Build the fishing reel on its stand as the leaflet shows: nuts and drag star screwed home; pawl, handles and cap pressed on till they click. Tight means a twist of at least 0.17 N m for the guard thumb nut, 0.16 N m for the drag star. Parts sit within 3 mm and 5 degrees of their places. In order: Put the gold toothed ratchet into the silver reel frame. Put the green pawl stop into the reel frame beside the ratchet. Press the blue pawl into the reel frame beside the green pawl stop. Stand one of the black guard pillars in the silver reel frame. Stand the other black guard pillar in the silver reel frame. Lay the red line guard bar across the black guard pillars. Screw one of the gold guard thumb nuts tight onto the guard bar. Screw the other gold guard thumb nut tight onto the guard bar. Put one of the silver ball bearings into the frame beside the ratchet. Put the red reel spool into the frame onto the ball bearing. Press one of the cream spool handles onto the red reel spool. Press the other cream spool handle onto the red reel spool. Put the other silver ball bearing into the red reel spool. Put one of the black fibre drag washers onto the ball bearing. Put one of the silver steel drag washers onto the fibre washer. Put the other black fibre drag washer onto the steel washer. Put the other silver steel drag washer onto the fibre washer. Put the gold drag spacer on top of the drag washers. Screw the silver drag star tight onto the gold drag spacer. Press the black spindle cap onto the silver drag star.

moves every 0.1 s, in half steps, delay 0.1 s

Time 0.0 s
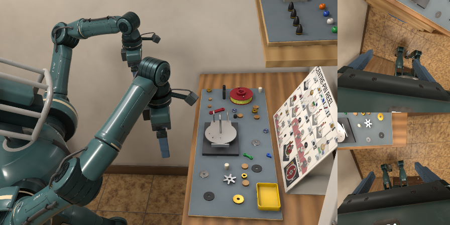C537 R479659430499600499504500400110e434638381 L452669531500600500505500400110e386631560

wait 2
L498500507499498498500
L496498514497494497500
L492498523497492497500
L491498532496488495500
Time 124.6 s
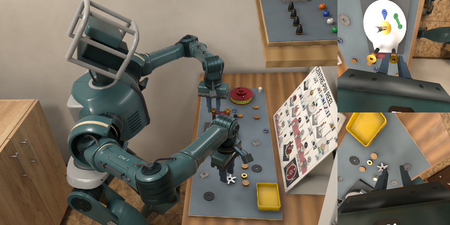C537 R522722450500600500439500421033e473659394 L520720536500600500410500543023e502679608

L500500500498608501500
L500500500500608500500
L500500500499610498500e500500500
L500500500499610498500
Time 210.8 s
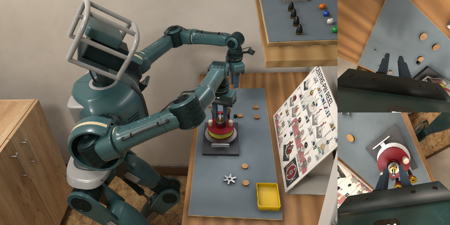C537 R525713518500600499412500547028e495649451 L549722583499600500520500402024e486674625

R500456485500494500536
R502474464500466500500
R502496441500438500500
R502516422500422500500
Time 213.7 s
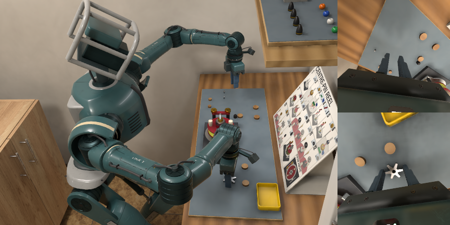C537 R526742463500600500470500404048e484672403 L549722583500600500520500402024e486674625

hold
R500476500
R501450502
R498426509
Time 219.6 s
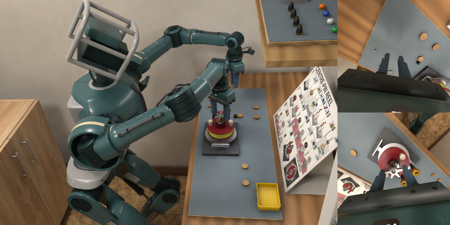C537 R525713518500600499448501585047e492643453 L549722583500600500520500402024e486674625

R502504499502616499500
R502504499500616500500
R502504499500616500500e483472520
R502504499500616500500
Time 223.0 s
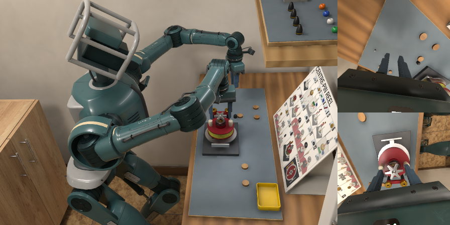C537 R525713518500600500402500480058e496653449 L549722583499600500520500402024e486674625

R500502500500386500500
R498500501500384500500e504512499
R500500500500386500500
R500500500500386500500
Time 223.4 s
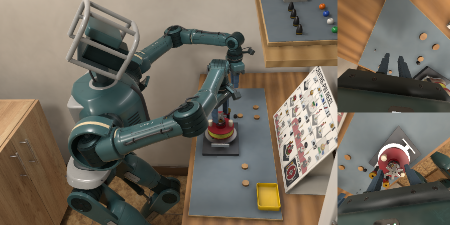C537 R525713518500600500453500412058e497656448 L549722583499600500520500402024e486674625

R500500500500384500500
R500500500500384500500
R500500500499394498482
R500502500499434498500
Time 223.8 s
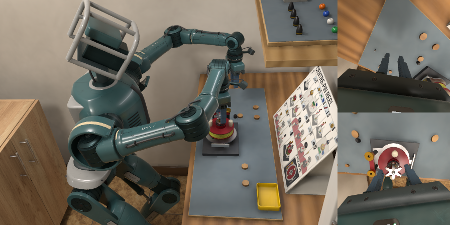C537 R525713518500600500536500407055e498660448 L549722583500600500520500402024e486674625

R500500500500474500500
R501500498498494501500
hold
hold
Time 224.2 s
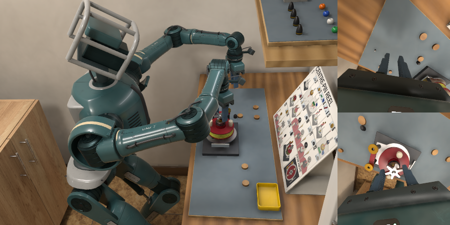C537 R525713518500600500547500412047e498661448 L549722583500600500520500402024e486674625

R501500498500500500490
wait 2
R501500498498550501500e496486501
R501500498498598501500
R501500498500616500500
R499500498500618500500
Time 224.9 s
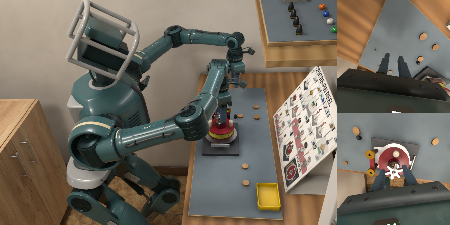C537 R525713518500600500503500400047e498658448 L549722583500600500520500402024e486674625

R499500498500616500500
R499500498500616500500
R500500500500616500500e493480504
R500500500500616500500
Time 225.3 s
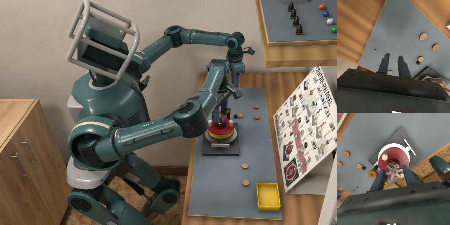C537 R525713518500600500433500426047e497656448 L549722583499600500520500402024e486674625

R502500499500616500500
R502500499500616500500
R502500499500614500500e491476505
R502500499500612500500
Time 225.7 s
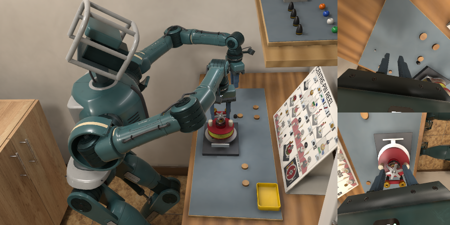C537 R525713518500600499400500505047e496652450 L549722583500600500520500402024e486674625

R502500499502614499500
R502500499502614499500
R502500499500614500500
R502500499500614500500e489474512
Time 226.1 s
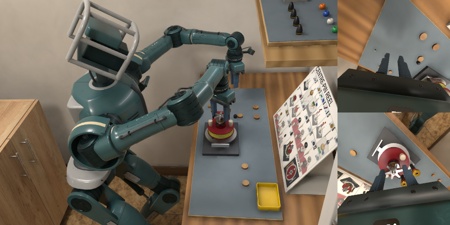C537 R525713518500600499439501579047e494647451 L549722583500600500520500402024e486674625

R504500499502616499500
R504500499502614499500
R504500499502614499500
R504500499502616499500e482472516
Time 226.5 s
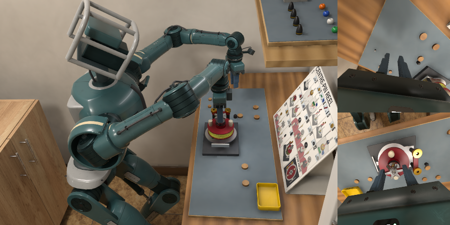C537 R525713518500600499521501598047e491641453 L549722583500600500520500402024e486674625

R504500499502614499500
R503500497499614498500
R503500497499614498500
R503500497499608498500
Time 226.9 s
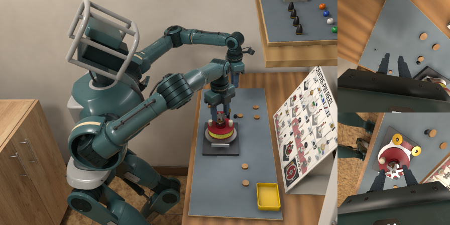C537 R525713518499600500593501536047e487635458 L549722583500600500520500402024e486674625

R503500497499572498500
R503500497499532498515
R503500497499512498511
hold
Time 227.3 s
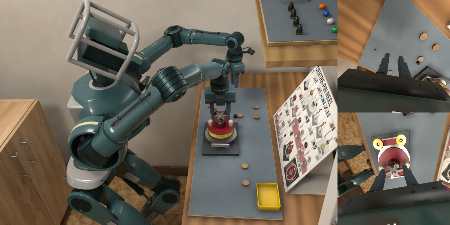C537 R525713518500600500600500491051e485632460 L549722583500600500520500402024e486674625

hold
R498500501500500500500
hold
hold
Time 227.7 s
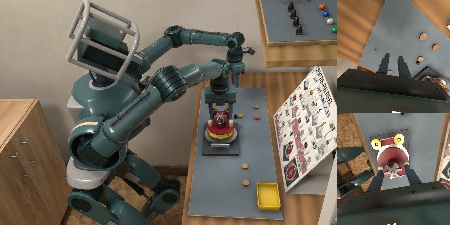C537 R525713518500600500600500490058e485632460 L549722583500600500520500402024e486674625

hold
hold
R500500500500452500500
R500500500500402500500
R502502499500386500500
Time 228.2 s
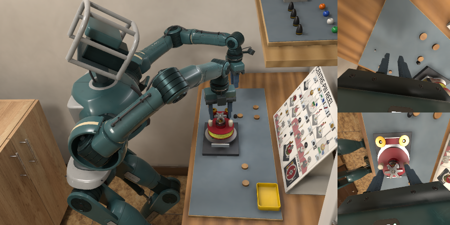C537 R525713518500600500599500516058e485633459 L549722583500600500520500402024e486674625

R500502500500386500500
R500500500500386500500
R500500500499386498500
R500500500499386498500e511518488
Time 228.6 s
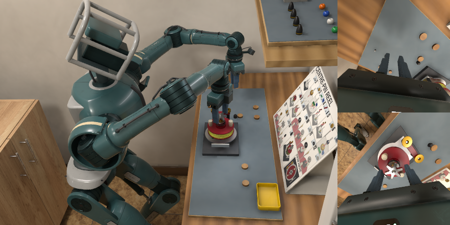C537 R525713518500600500551500586058e490639455 L549722583500600500520500402024e486674625

R498500501498386501500
R500500500498384501500
R502500499500384500500 L500500500
R500500500500386500500
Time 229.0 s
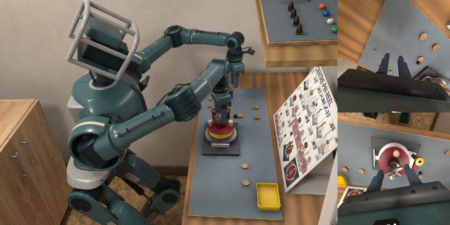C537 R525713518500600499456500590058e493646451 L549722583499600500520500402024e486674625

R498500501500386500500
R500500500500386500500
R500500500500384500500e507518494
R500500500500386500500
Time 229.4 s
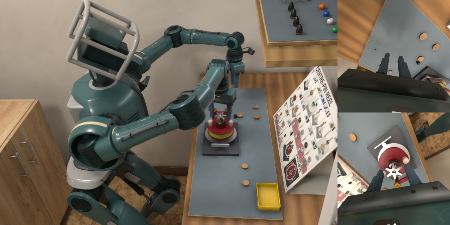C537 R525713518500600499406500534058e495650450 L549722583499600500520500402024e486674625

R500502500500386500500
R500500500500384500500
R500500500500386500500
R500500500500386500500e504512499
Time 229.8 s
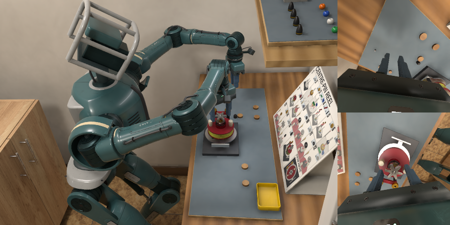C537 R525713518500600500414500449058e497654449 L549722583500600500520500402024e486674625

R500500500500386500500
R500500500500384500500
R500500500500386500500
R500500500500386500500
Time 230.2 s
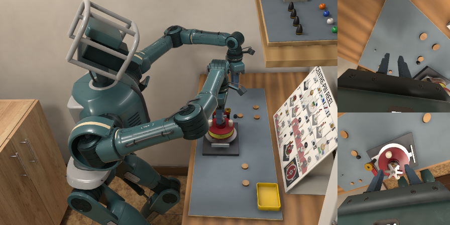C537 R525713518500600500495500400058e498659448 L549722583500600500520500402024e486674625

R500500500500394500482
R500502500498432501500
R500500500499474498500
hold
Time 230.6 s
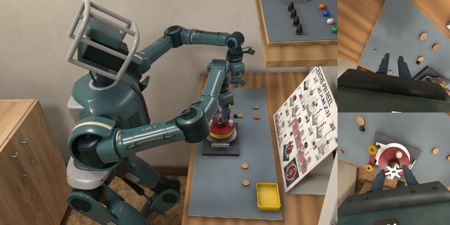C537 R525713518499600500546500411048e498661448 L549722583500600500520500402024e486674625

hold
hold
R501500498498500501490
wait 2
R501500498500550500500
R501500498500598500500e496482501
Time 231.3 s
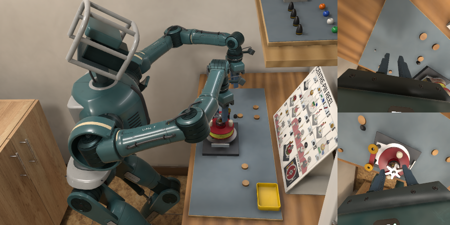C537 R525713518500600500542500409047e498661448 L549722583500600500520500402024e486674625

R501500498498614501500
R501500498500616500500
R501500498500618500500
R501500498500616500500
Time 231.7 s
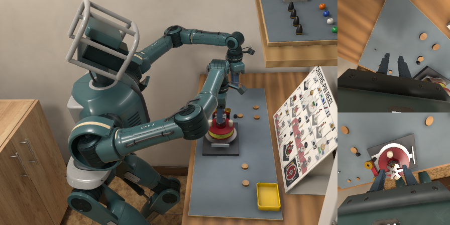C537 R525713518500600500460500408047e497657448 L549722583500600500520500402024e486674625

R502500499500616500500
R502500499500618500500e493476506
R502500499500616500500
R502500499500616500500
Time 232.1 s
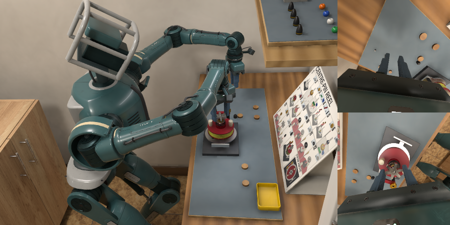C537 R525713518500600500404500472047e496653449 L549722583500600500520500402024e486674625

R502500499500618500500
R502502499500616500500
R502502499502616499500e490474507
R502502499502618499500
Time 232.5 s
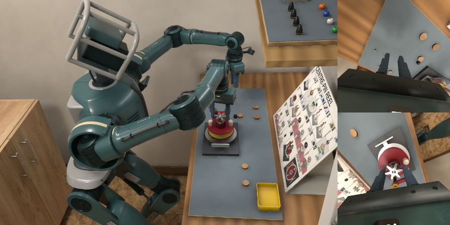C537 R525713518500600499417501555047e494648450 L549722583500600500520500402024e486674625

R502502499500616500500
R502502499500616500500
R502502499502616499500
R504502499502618499500
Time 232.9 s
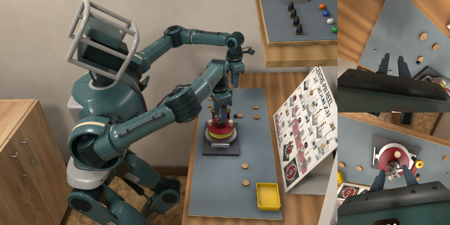C537 R525714518500600499488501599047e492643453 L549722583500600500520500402024e486674625

R504502499502618499500
R504502499502616499500e484470515
R504502499502616499500
R504502499502616499500
